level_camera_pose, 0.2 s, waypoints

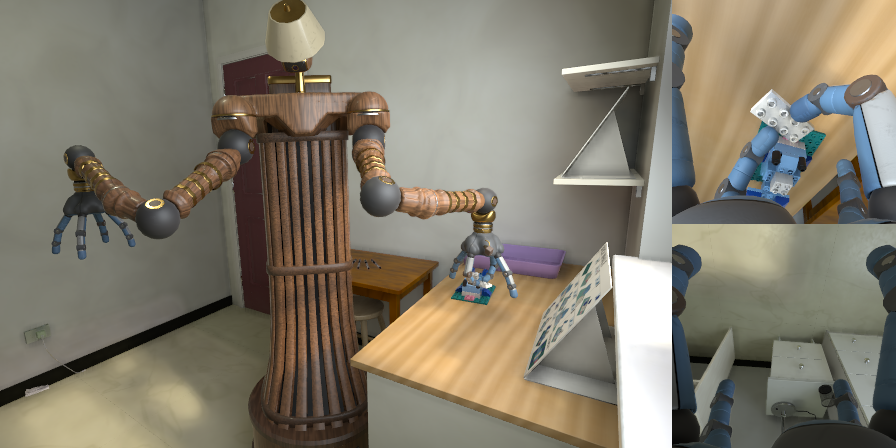R -802 280 1189, 0 100 0, 26 0 -97, 195, tips 0 -110 179, 109 0 179, 0 109 179, -109 0 179. L 471 462 1197, 0 100 -1, -83 -1 -56, 25, tips 0 22 163, 116 0 177, 0 -22 163, -116 0 176. Base. Camera 566, -1 20 98, 100 4 0
R300570547500600500526500403195t500500500i500500500m500500500r500500500 L618615549500600499417499444025t500500500i500500500m500500500r500500500 B500500500

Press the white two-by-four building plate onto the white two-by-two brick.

L621616564500600500427500431010t500488491m501518487
